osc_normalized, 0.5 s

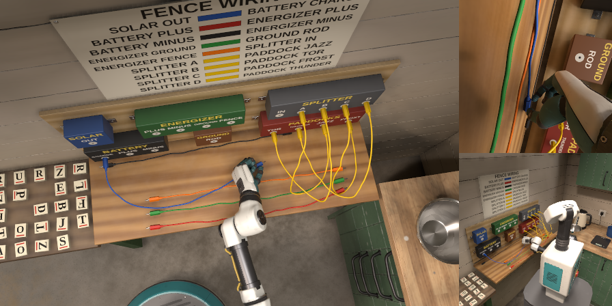R 522 -511 22, 45 -72 -53, 85 53 1, 7, tips 16 31 123, 16 61 124, 7 44 73, -10 40 65, -21 39 59. Base. Camera 244 -340 1293, 26 -8 -96, -29 -96 0

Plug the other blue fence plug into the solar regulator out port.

[-0.001, 0.002, -0.089, 0.000, 0.000, 0.000, 0.71, -0.001, -0.032, 0.012, -0.009, 0.056, 0.009, 0.000, 0.000, 0.000, 0.000, 0.000, 0.000, -0.003, 0.001, 0.006, 0.000, 0.000, 0.000]
